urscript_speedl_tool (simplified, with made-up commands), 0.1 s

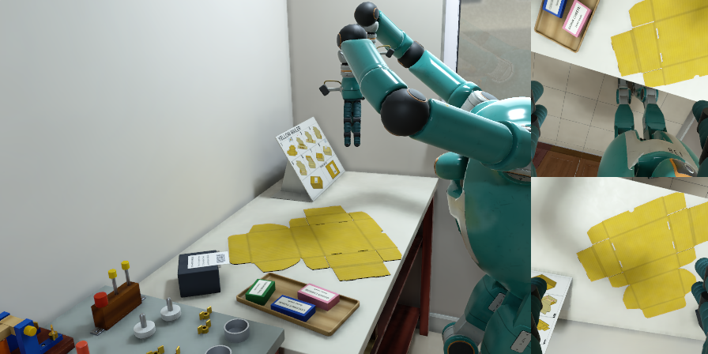R 309 224 1525, 0 100 0, -21 0 -98, 126, tips 0 -75 146, 12 74 147, -12 74 147. L 207 281 1195, 0 100 -1, 21 1 98, 126, tips 0 75 145, 12 -74 147, -12 -74 147. Base. Camera 693, -2 30 95, 100 7 0

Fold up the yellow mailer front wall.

right: speedl(in_tool([0.000, 0.000, 0.000, 0.00, 0.00, 0.00]), a=5)
right: rq_move(0)
right: set_thumb([0.000, 0.000, 0.000])
right: set_index([0.000, 0.000, 0.000])
right: set_middle([0.000, 0.000, 0.000])
left: speedl(in_tool([0.000, 0.000, 0.000, 0.00, 0.00, 0.00]), a=5)
left: rq_move(0)
left: set_thumb([0.000, 0.000, 0.000])
left: set_index([0.000, 0.000, 0.000])
left: set_middle([0.000, 0.000, 0.000])
set_base([0.027, -0.101, 0.06])
